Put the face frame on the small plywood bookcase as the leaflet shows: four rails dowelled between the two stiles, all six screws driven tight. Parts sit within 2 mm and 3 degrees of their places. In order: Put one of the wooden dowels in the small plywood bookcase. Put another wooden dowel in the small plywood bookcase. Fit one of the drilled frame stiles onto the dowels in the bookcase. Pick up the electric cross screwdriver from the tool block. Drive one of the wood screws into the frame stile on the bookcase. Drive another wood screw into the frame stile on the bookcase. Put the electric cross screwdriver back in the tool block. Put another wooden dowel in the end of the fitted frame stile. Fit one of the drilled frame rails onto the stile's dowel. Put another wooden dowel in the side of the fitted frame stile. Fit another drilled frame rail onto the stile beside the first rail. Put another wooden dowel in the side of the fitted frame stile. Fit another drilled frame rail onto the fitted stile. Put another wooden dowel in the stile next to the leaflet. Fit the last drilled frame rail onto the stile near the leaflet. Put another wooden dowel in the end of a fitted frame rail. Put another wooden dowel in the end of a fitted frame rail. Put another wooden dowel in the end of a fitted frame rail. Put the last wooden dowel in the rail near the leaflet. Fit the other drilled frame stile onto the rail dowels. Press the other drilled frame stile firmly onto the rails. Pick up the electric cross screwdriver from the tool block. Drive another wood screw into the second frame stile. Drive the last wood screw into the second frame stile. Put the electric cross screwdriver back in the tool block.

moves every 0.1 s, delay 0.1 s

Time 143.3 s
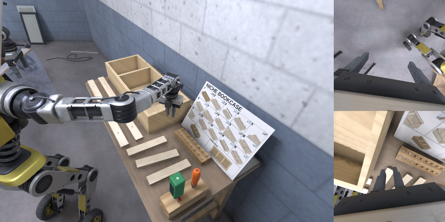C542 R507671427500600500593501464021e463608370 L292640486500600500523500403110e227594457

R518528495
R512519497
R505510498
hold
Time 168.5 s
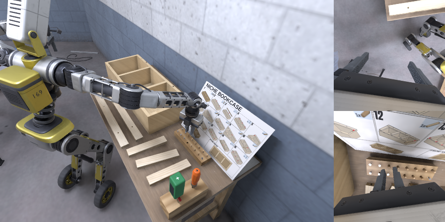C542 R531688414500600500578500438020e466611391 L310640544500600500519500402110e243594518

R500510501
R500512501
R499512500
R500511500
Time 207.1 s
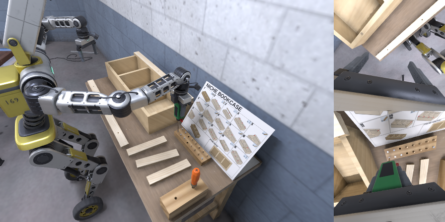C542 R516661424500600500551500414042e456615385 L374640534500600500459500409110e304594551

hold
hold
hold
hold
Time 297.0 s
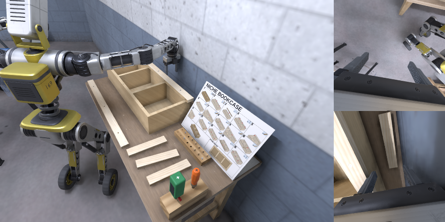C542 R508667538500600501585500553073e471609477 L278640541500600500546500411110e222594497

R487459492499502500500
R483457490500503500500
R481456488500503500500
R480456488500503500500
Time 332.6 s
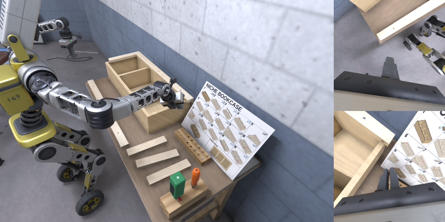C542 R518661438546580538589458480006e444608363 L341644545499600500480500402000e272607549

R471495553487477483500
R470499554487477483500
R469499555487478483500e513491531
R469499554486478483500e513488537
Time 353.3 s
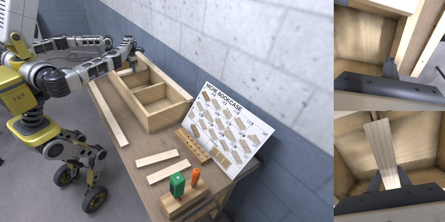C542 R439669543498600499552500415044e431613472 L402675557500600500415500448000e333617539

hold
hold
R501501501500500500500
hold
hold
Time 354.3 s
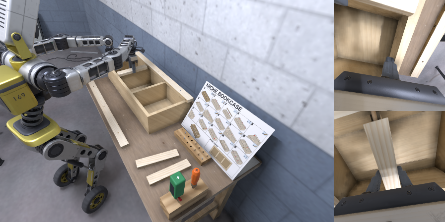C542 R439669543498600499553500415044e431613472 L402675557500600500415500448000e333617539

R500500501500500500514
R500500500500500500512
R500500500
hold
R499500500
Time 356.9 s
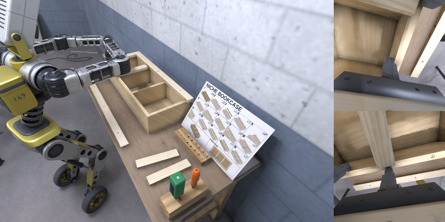C542 R412669525500600500553500415000e443613461 L402675557500600500415500448000e332617539

R505500503 L499500500
R506500504 L498500499
R506500504 L497500498
R506500503 L496500498
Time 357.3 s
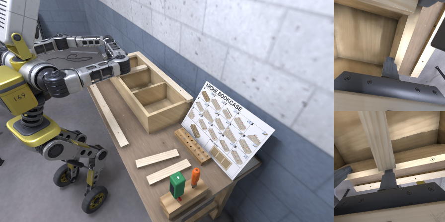C542 R414669527500600500553500415000e443613461 L402675557500600500415500448000e332617540

R507500504 L495500497
R509500505 L494500496
R510500505
R511500505 L493500495499500502500
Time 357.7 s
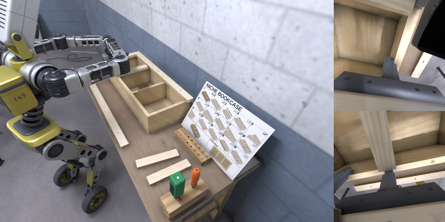C542 R415669528499600499553500415000e443614461 L402675557502600501415502448000e331617540

R512500506 L492500494
R513500506 L491500494
R513500506 L490500493
R514500507 L489500493
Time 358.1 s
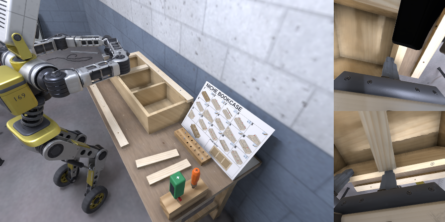C542 R416669528498600498553500416000e442614462 L402675557503600502415503447000e330617541

R516500508 L489500493
R516500509 L488500493
R517500509 L487500492
R517500509
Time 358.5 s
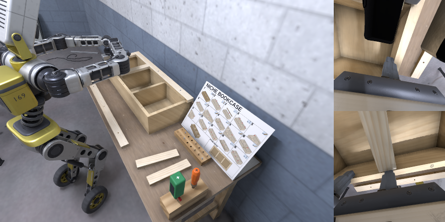C542 R417669529497600497554499416000e442614462 L402675556504600502415504447000e329617541

hold
hold
R516500509 L488500493
R514500508 L489500494
R511500506 L492500495
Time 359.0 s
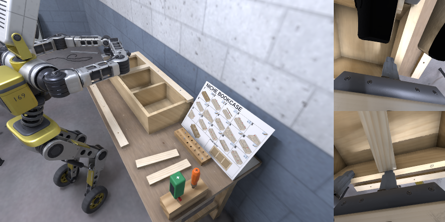C542 R417669529496600497554499416000e442614462 L402675556504600503415505447000e329617541

R507500504 L495500497
R502497501 L499497500
R497492499 L503491502
R493480497 L506478504
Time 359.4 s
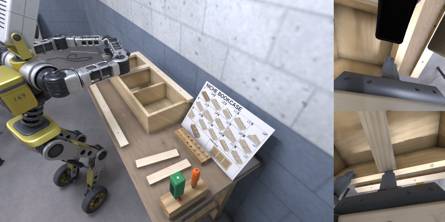C542 R417668529499600499553500415000e443613461 L402674557500600500415501447000e332617540

R494471494501499499500 L504469504500499500500
R505469494502498498500e506483492 L493465501500495500500
R517474493504496497500e511484485 L478468498500491500500
R530487490506494495500e517491476 L461477494500487500500
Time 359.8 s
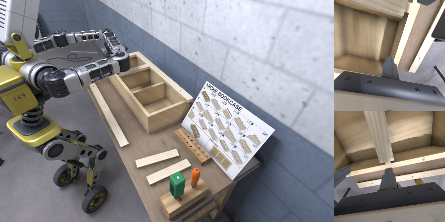C542 R416658527501600501554500416000e444608460 L402663558500600500417500445000e332611540

R542499488508492494500 L449486492500483501500
R548505487509491493500 L443489491499480501500e441494517
R549507486509490492500 L441490490499480500500e441495513
R548507486508490491500 L440491490499480500500e441498507
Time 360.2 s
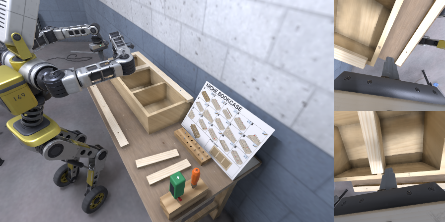C542 R433655522509599514563505423000e452607447 L382655554500600501432501426000e311608548

R548507487508491491500 L441492490499479500500
R549509486508492491500 L441493490499479501500
R549505487508491490500 L441490490499480501500
R547505487508491490500e506503466 L441491490499480501500
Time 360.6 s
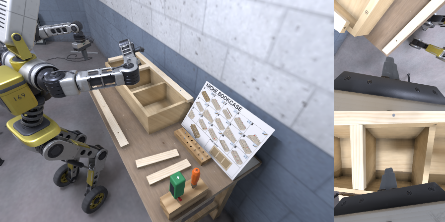C542 R455659516519594528574505433000e459610430 L356651550501600501458501409000e285608549

R543505488507493491500 L441492491499480501500
R533504490505495493500 L443492491500481501500
R521503494503496495500 L448492491500482500500
R510501497 L460494493499486500500
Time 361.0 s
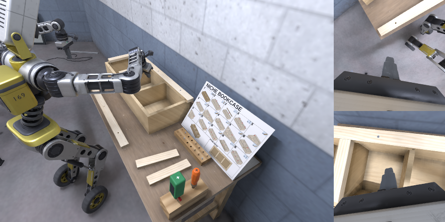C542 R473661511527588539582501442000e461612417 L331647546500600501486501401000e261607541

L474496496499491501500
R501500500 L488498498
L496500499
hold
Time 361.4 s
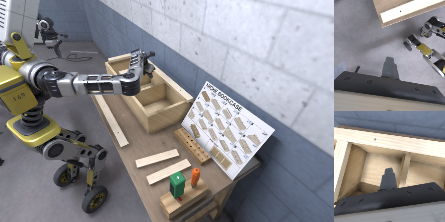C542 R475661510528587541583500444000e461612415 L319645543500600501501501400000e249608534

hold
L500500500500499500500 B500500499
B500500493
B500500483
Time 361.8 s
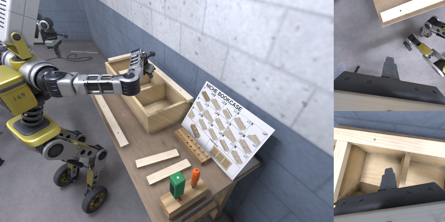C542 R476661510528587541582500443000e461612415 L319645543500600501501501400000e249608534

B500500470
R501500499 L501500500 B500500457
L502500500500501500500 B500500447
B500500439
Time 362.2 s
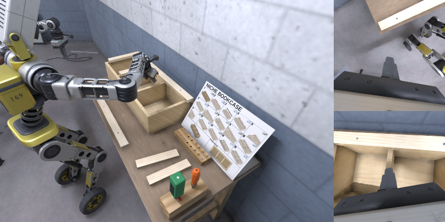C542 R484661491533587537574500433000e457612399 L333645544500600501488501401000e263608544

R500501499 B500500432
B500500427
B500500425
B500500425
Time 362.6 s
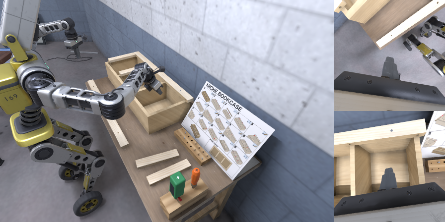C542 R492661461540587530561500420000e450612379 L354645542500600500469500405000e282608554

B500500427
B500500432
B500500438
B500500447
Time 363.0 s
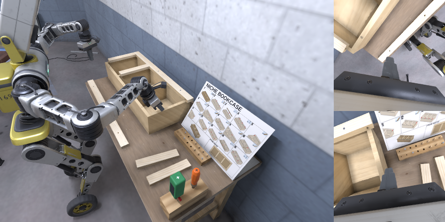C542 R495661426545587521542500409000e435612355 L377645535500600500450500414000e310608563

B500500457
R500499501 B500500468
B500500480
R500500502 L499500501 B502500494
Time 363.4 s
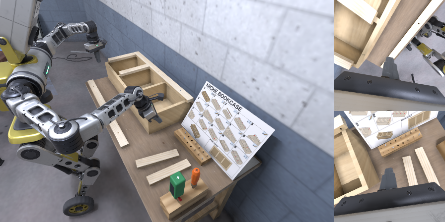C542 R492661407547587515531500405000e424612342 L389645529500600501440500420000e328608565

B511500507
B526501519
R502501501500500500500 B537501526
B538501527
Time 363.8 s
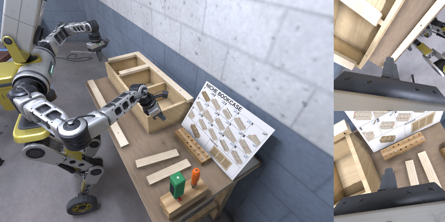C542 R500661415547587517534500406000e430612345 L393645534501600501442501419000e331608566

R500500501 L499500500500499500500 B528500519
R499499499 L498499499 B512500508
L499499499500500500500
hold
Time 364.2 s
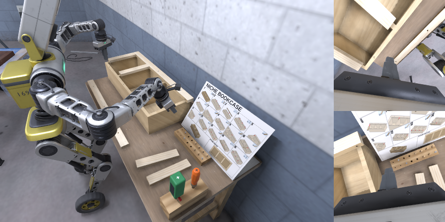C542 R511661426546587519538500408000e447612355 L398645540500600500447500415000e335608570

hold
hold
hold
R501501499500500500520
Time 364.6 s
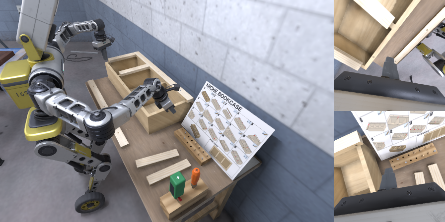C542 R510661425546587519538500407000e446612354 L397645539500600500446500416000e334608570

R505505493
R511511485
R519520474
R527528465
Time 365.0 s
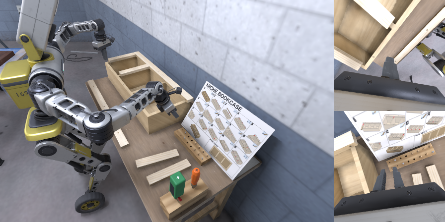C542 R513664421546587519538500408020e445613353 L397645539500600500446500416000e334608570

R531532459
R532532458
R531531459
R529529462
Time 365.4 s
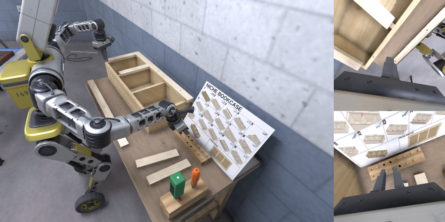C542 R527678403546587519538500408020e444618351 L397645539500600500446500416000e334608570

R523523470e504508509
R515515481
R507506491
hold
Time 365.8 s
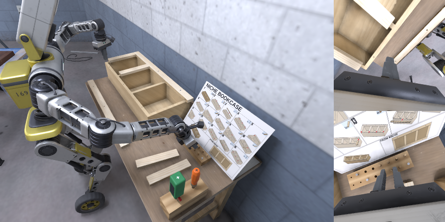C542 R536687392546587519538500408020e445622355 L397645539500600500446500416000e334608570

hold
hold
R500504501
R500508501
R500512500
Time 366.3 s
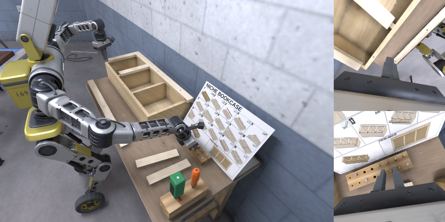C542 R536688392546587519538500408020e445623356 L397645539500600500446500416000e334608570

R500513500
R500512500
R500510500
R500508500
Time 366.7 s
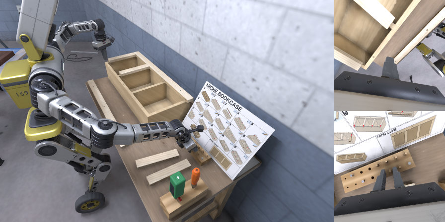C542 R536693392546587519538500408020e446625357 L397645539500600500446500416000e334608570

R501505500
R500502500
R500501500
hold
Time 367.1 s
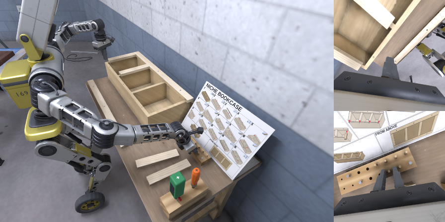C542 R536695392546587519538500408020e446627357 L397645539500600500446500416000e334608570

hold
R500500500500500500480
hold
hold
hold
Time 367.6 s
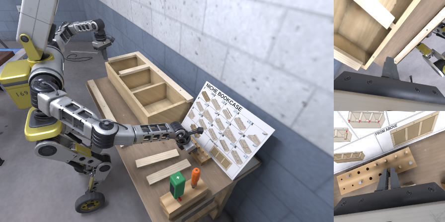C542 R536695392546587519538500408006e446627358 L397645539500600500446500416000e334608570

R500499500
R500495500
R500490500
R500483500
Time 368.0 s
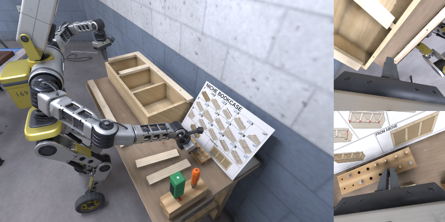C542 R536695392546587519538500408006e446626357 L397645539500600500446500416000e334608570

R499476501
R498472504498496499500
R496470509496491497500
R491470519493483493500e495485489
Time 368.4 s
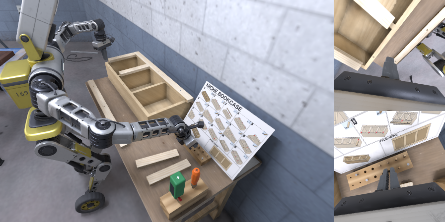C542 R535683393547586519542498409006e445621354 L397645539500600500446500416000e334608570

R487470528489475490500
R485470534486471489500
R484471536485470488500
R483475538484469487500
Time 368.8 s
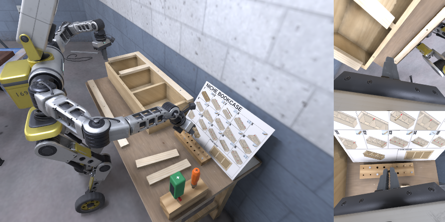C542 R530672404551583522567478429006e443617351 L397645539500600500446500416000e334608570

R482480539484470486500
R480488542484470485500
R479494544483471485500e507495510
R479498546482472485500e509496514
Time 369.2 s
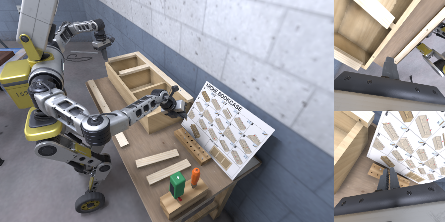C542 R522663421557577528582449473006e444615351 L397645539500600500446500416000e334608570

R480499546482472485500e511497518
R479500545481472484500
R479499545481473483500
R479499545481474483500
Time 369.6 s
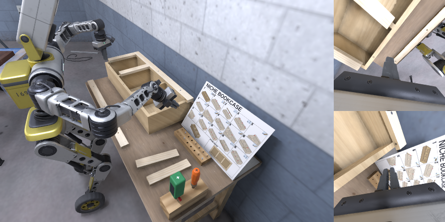C542 R513662441562572532568431524006e448613358 L397645539500600500446500416000e334608570

R479499546480474483500
R479498545479475483500e513493533
R478499545479476482500e511492537
R478499545479476481500e509492539
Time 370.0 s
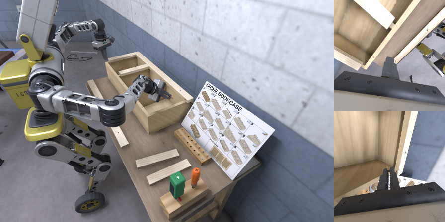C542 R504662461566565537531432566006e453611371 L397645539500600500446500416000e334608570

R479500545479477481500e507492541
R479501545479478481500e504489545
R479502545478478481500e501489547
R479503544477479481500
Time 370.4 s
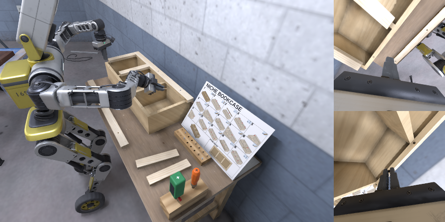C542 R494662481571558541486455588006e456607389 L397645539500600500446500416000e334608570

R480504542478481481500
R487506536483484484500
R494508528488489489500
R502508518494494494500
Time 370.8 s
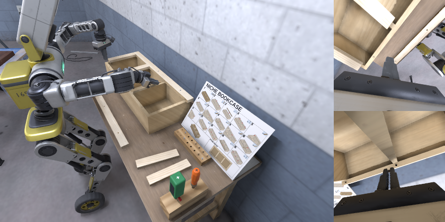C542 R486664500574551545451495587006e453605412 L397645539500600500446500416000e335608570

R507506510498498498500
R507503504
R504501502
R502500501
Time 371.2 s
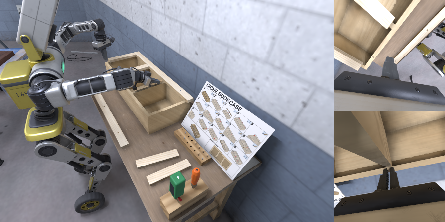C542 R488666504574550545448500585006e453606415 L397645539500600500446500416000e335608570

hold
hold
R502501501
R504502502
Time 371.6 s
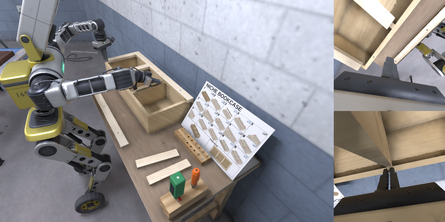C542 R489666505574550545448500585006e453607415 L397645539500600500446500416000e335608570

R505503503
R506503504
R506501504
R504500503
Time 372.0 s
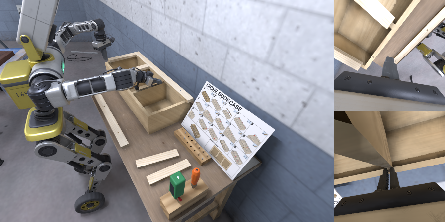C542 R491667506574550545448500585006e452608417 L397645539500600500446500416000e335608570

R503500502
R502500501
R502499501
hold
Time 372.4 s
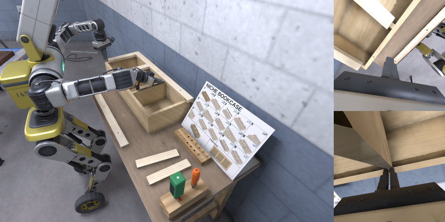C542 R492667507574550545448500585006e452608417 L397645539500600500446500416000e335608570

hold
R503499501
R504499502
R504499502500500500500
hold
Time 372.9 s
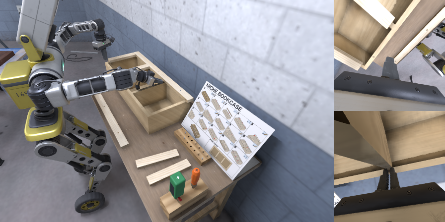C542 R492667507574550545448500585006e452608417 L397645539500600500446500416000e335608570

R502499501
R501499500
R499499499
R498499499
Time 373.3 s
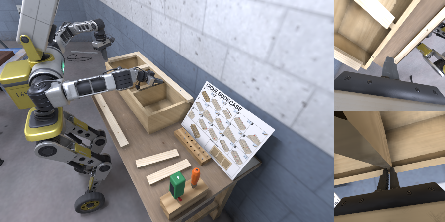C542 R492667507574550545448500585006e452608417 L397645539500600500446500416000e335608570

hold
R498499499
hold
hold
R500500500
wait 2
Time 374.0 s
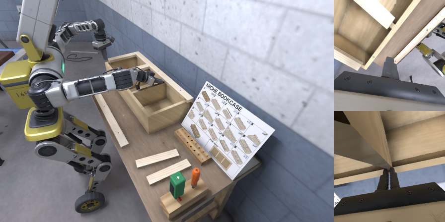C542 R492667507574550545448500585006e452608417 L397645539500600500446500416000e335608570

hold
R500500499500500500540
R500500500500500500540
R500499500500500500539
hold
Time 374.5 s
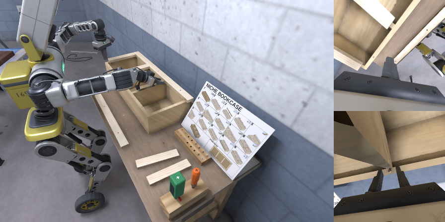C542 R492667507574550545448500585047e452608417 L397645539500600500446500416000e335608570

hold
hold
R498499499
R494495496
R490488492
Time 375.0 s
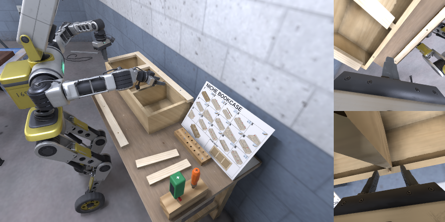C542 R492667507574550545448500585060e452608417 L397645539500600500446500416000e335608570

R486479488501501502500
R487477482504504505500
R491482473509509511500
R496490465513514517500
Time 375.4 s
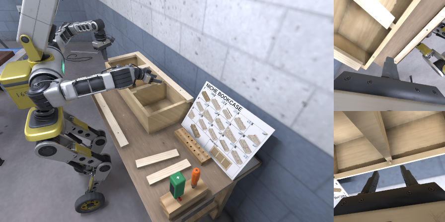C542 R487659501573551545450496586060e454602411 L397645539500600500446500416000e335608570

R500498459516517521500
R502503456517519522500
R502504456517521522500e500505457
R502503456516522522500
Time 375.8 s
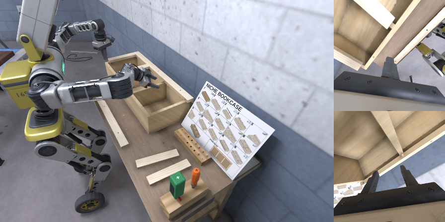C542 R486657484567562541477465591060e456603393 L397645539500600500446500416000e334608570

R502502456516523522500
R502502455515524521500
R502502456513525520500
R501502456512526520500
